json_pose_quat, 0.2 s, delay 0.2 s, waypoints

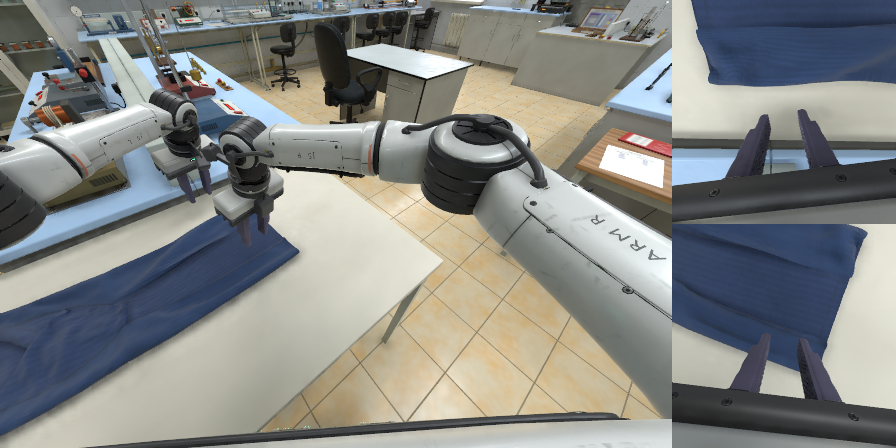R 504 174 911, 11 23 -97, 78 -63 -6, 38. L 666 362 912, 17 29 -94, -78 62 6, 39. Base. Head -3 48. Camera 149 -4 1333, 67 -4 -74, -5 -100 0
{"right": {"position": [0.504, 0.174, 0.911], "rotation": [0.083, -0.896, -0.425, -0.099], "gripper": 0.038}, "left": {"position": [0.666, 0.362, 0.912], "rotation": [0.140, -0.422, 0.890, 0.097], "gripper": 0.039}, "base": [0.000, 0.000, 0.000], "head": [-0.054, 0.838]}

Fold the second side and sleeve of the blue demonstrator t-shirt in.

{"right": {"position": [0.503, 0.173, 0.911], "rotation": [0.082, -0.896, -0.425, -0.099]}, "left": {"position": [0.665, 0.361, 0.912], "rotation": [0.139, -0.425, 0.889, 0.097]}, "base": [0.000, 0.000, -0.071]}
